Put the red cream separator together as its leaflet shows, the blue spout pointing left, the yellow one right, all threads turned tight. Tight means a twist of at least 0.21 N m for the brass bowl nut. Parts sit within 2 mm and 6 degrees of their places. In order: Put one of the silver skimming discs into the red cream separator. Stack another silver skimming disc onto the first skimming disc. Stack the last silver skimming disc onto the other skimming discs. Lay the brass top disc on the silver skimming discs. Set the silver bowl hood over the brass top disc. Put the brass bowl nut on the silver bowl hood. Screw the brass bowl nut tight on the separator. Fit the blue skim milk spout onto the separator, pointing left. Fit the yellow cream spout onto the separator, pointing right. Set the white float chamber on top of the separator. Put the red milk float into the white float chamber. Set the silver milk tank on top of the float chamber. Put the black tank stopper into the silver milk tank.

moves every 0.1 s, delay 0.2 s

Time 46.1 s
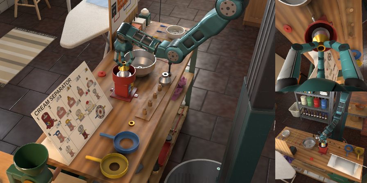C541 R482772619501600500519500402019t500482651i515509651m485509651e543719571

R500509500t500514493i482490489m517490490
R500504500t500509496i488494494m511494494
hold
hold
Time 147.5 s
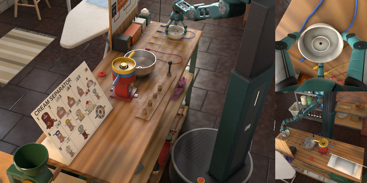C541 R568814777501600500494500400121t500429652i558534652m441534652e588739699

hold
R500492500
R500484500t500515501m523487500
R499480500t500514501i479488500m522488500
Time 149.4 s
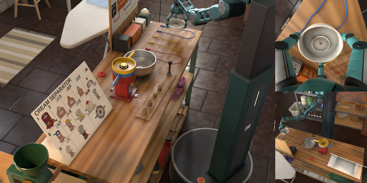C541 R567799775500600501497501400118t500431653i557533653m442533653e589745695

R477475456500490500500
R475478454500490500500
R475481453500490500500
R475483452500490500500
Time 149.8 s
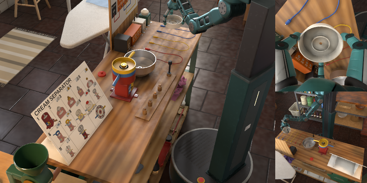C541 R559785760500600503511503401118t500431653i557533653m442533653e586754686

R475485452499490500500
R474486452499490500500
R474487452500490501500
R474488451500491501500
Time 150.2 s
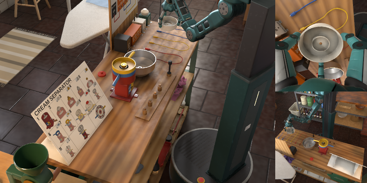C541 R548777740499600504525504403118t500431653i557533653m442533653e582760676

R474490451499491500500
R474490451499490500500
R474490451500490501500
R474491451500490501500
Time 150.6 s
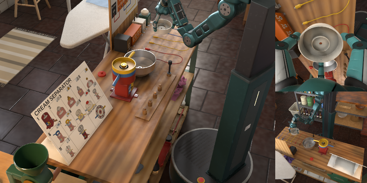C541 R537772720497600504538505408118t500431653i557533653m442533653e577763668

R474491451500490501500
R475491451499490501500
R475491452499491501500
R474492452500491501500
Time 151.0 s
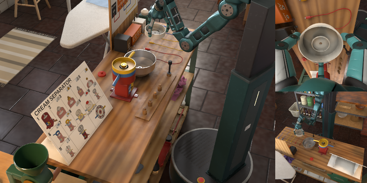C541 R526769700496600505551506414118t500431653i557533653m442533653e571764659

R474492452500490500500
R474492451499490500500
R474492451499490500500
R474492451499490500500
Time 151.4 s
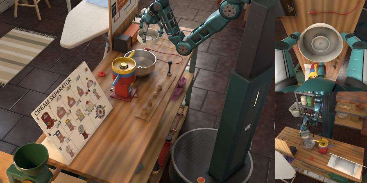C541 R515765680494600504562507422118t500431653i557533653m442533653e565763649

R475492452499490501500
R475493452499490501500
R474493452499491500500
R474494451499491499500
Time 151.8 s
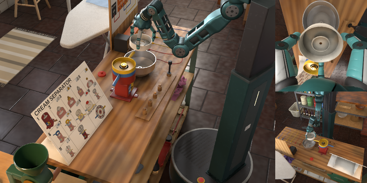C541 R504762659494600502573506432118t500431653i557533653m442533653e558760639

R474494451500490498500
R474495451500490497500
R476496454499491497500i480490500m520489500
R478498459499492497500
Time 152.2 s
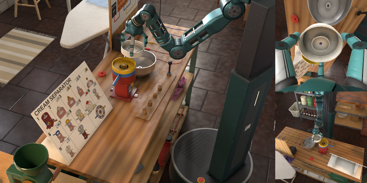C541 R493760639495600501582504442118t500431653i557533653m442533653e551754629

R484500471499494498500
R491502482500496500500
R496503492500498500500i480490500m520490500
R498502496i480490500m520490500
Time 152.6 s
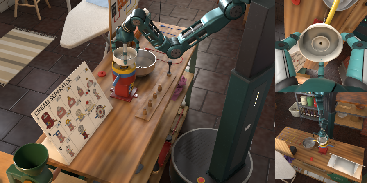C541 R484759622500600500588500452118t500431653i557533653m442533653e546747620

Ri480490500m520490500
Ri480490500m521490500
R500500500i480490501m521490501
Ri480490501m521490501
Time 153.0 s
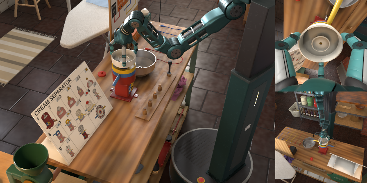C541 R483760619500600501589500454118t500431653i557533653m442533653e546747619

Ri480490500m521490500
Ri479490500m521489500
Rt500514501i478489500m523488500
R501505500i478489500m523488500
R501509500i478489500m523489500
R501511500i478489500m523489500
R500510501i478489500m523489500
R500507501i478489500m523489500
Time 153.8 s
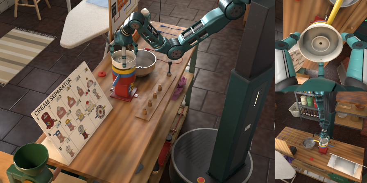C541 R483762619500600500589500454118t500431653i557533653m442533653e547748619

R500504500i478489500m523489500
R500502500i478489500m523489500
Ri478489500m523489500
R500502500i478489500m523489500
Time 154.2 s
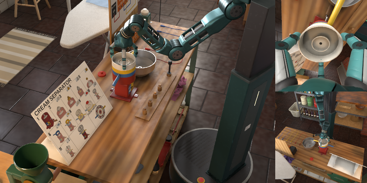C541 R483765620500600501589500454118t500431653i557533653m442533653e548750619

Ri478489500m523489500
Rt500513501i478489500m523489500
Ri478489500m523489500
Rt500510501i483492501m517492501
Rt500503501i494497501m506497501
Rt500499500i501500500m499500500
Rt500499500i501501500m499501500
Rt500499500i502501500m498501500
Rt500498500i502501500m498501500
Rt500496500i503502500m497502500
Rt500497500
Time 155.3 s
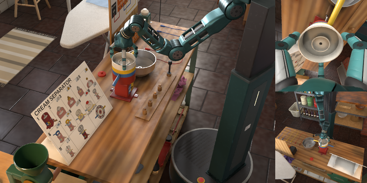C541 R483765619500600501589500454122t500429653i559534653m440534653e548750619

Rt500499500i503501500
Rm499501500
hold
Rt500501500
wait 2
R500490500500499500500
R499480502t500503500i499499500m502499500
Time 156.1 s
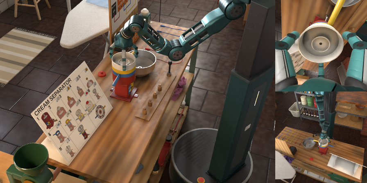C541 R483765619500600500589500454129t500426653i563536653m437536653e548750619

R491471511500499501500t500509500i494497500m506496500
R482470522500498501500t500512500i491495500m510495500
R473480532500497501500i491495500m510494500
R468495539500498501500t500506500i491495500m510494500
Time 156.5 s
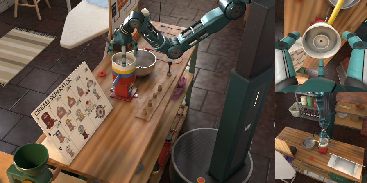C541 R482758621500600501589501455124t500430653i561535653m439535653e545746620

R466507542500498501500t500504500i491495500m510494500
R465513541500498502500t500504500i491495500m510494500
R466518540500497502500t500506500i491495500m510494500
R467522539501497502500t500508500i490494500m510494500
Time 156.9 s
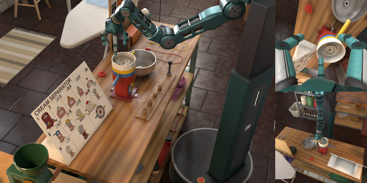C541 R469754636499600501591501458100t500440653i550529653m451528653e538737629

R470527537501497503500t500508500i490494500m510494500
R472532533t500508500i490494500m511494500
R478537526500498502500t500510500i489494500m511494500
R484537518500498502500t500512500i489494500m511494500
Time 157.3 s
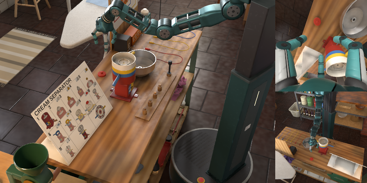C541 R456763652498600501592502462077t500448653i539523653m463522653e535730639

R491530510t500512500i489493500m511494500
R496520504501499502500t500513499i488493499m511494499
R498511500t500513499i493496499m505497499
R499507499t500513500i495497500m504497500
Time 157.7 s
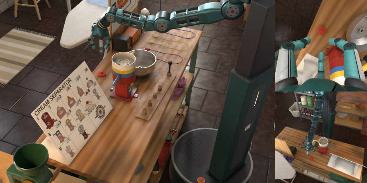C541 R449777661497600501593503464050t500461653i527516653m475515653e532723643

Rt500506500i499499500m501499500
Rt500503499i492496498m508495498
Rt500502500i498499500m501499500
Rt500503499i497498499m503498499
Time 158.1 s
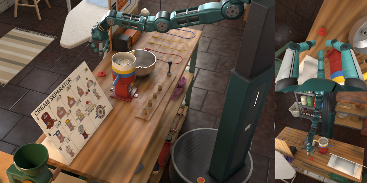C541 R448781661495600501593505464030t500475653i520511653m481511653e533723643

Rt500509497i492495496m508496496
Rt500503500i501501500m498501500
R500501500t500502500i497498499m502499499
R500504501t500496502i504502502m495503502e501505501
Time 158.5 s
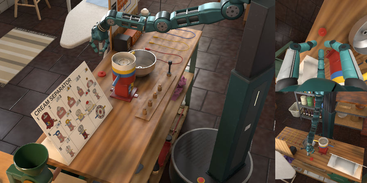C541 R448781661495600501593505464020t500479651i515509651m486508651e533723643

R500510501t500499501i503502502m496502502e501512501
R500518500e501520500
R500524500e501524500
R500529500e501525500
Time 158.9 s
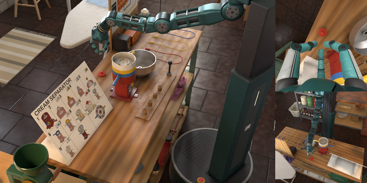C541 R448783661495600502593505464021t500479652i515509652m485509651e533726643

R500530500e500524500
R500527500e500523500
R500523500e500523500
R500521500e501523500
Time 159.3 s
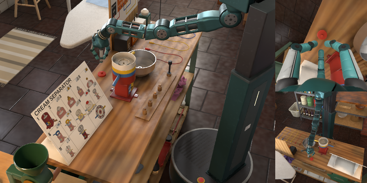C541 R448794661495600501593505464023t500480652i517510653m483510652e533736643

R500522500e501523500
R500522500e500523500
R500520500e500523500
R500515500e500523500
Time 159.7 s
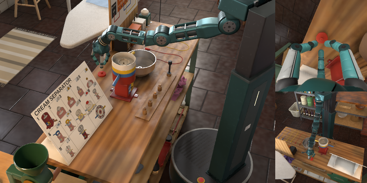C541 R448804661495600501593505464023t500480652i517510653m483510652e533745643

R500509500
R500503500
hold
hold
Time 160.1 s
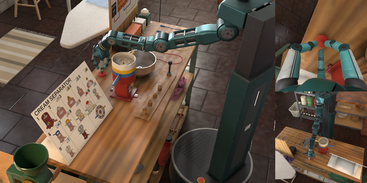C541 R448811661495600501593505464023t500480652i517510653m483510652e533754643

hold
R501507500
R501512500
R501513500
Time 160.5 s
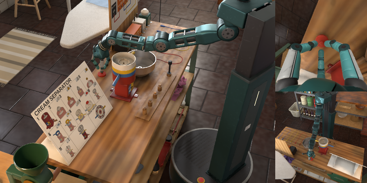C541 R448810661495600502593505464023t500480652i517510653m483510652e533753643

R500510500
R500508500
R500505500
hold
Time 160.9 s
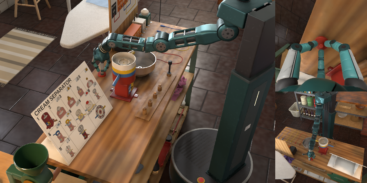C541 R449815661495600501593505464023t500480652i517510653m483510652e533753643

hold
Ri501501500
Rt500505500i496498500m504498500
hold
Rt500505500m504498500
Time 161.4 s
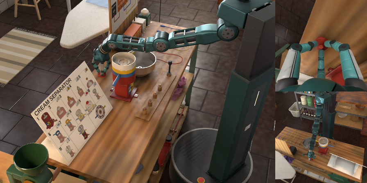C541 R449816661495600502593505464023t500480652i517510652m483510652e532753643

Rt500505500i496498500m504498500
Rt500505500i496498500m504498500
Rt500505500i496498500m504498500
Rt500501500i499500500m501499500
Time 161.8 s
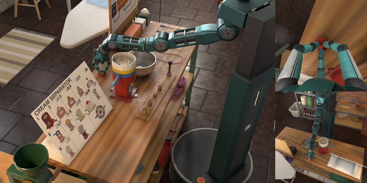C541 R449816661495600502593505464012t500486653i513507652m487507652e532753643

Rt500505497i494497496m506497496
Rt500509495i489494493m511494493
Rt500512494i486492492m514492492
Ri487493493m513493493
hold
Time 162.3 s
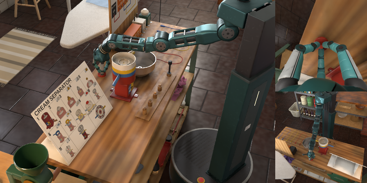C541 R448816661495600501593505464009t500488653i511506652m489507652e532753643

hold
R500500500
R500497500e501500500
R500493500e501495500
R500487500e501488501
R500482500e501483501
R500478500e501483501
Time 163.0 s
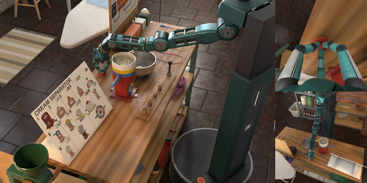C541 R449814661495600501593505464008t500488652i511506652m489506652e533752643

R500476500e501485500
R500480500e501485500
R500483500e501484501
R500485500e501484501
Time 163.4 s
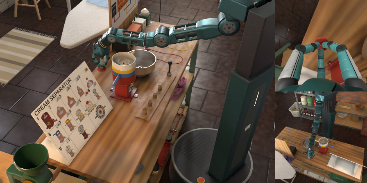C541 R449805661495600501593505464008t500488652i511506652m489506652e533746643

R500484500e501484501
R500483500e501483501
R500482500e501483501
R500483500e501483501
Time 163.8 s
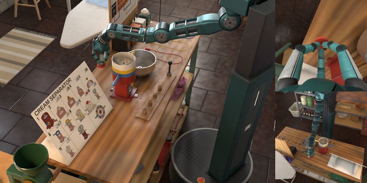C541 R449799661495600501593505464008t500488652i511506652m489506652e533739643

R500483500e501483501
R500484500e501483501
R500484500e501483501
R500483500e501483501
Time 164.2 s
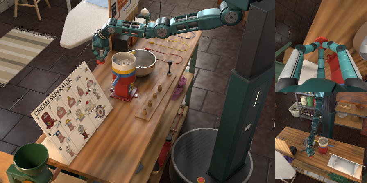C541 R449791661495600501593505464008t500488652i511506652m489506652e533732643

R500483500e501484501
R500485500e501484501
R501484500e501484501
R500481501e501482501
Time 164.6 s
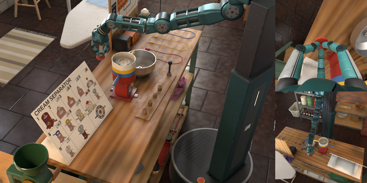C541 R448784661495600501593505464008t500488652i511506652m489506652e533725643

R500482500e501483501
R500484500e501483500
R500484500e501483500
R500484500e501483500
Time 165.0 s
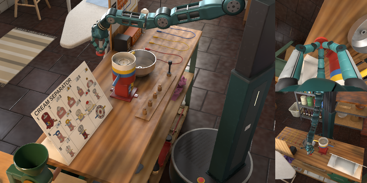C541 R449777661495600501593505464008t500488652i511506652m489506652e533718643

R500483500e501483500
R500483500e501483500
R500484500e501483500
R500483500e501484500
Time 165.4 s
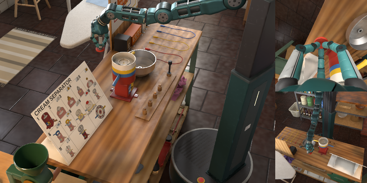C541 R448770661495600501593505464008t500488652i511506652m489506652e533711643

R500484500e501484500
R500484500e501484500
R500483500e501484500
R500484500e501484501
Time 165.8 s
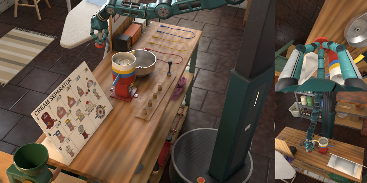C541 R448764661495600501593505464008t500488652i511506652m489506652e533704643

R501485500e501484501
R501483500e501482501
R500480500e501481501
R500481500e500482501
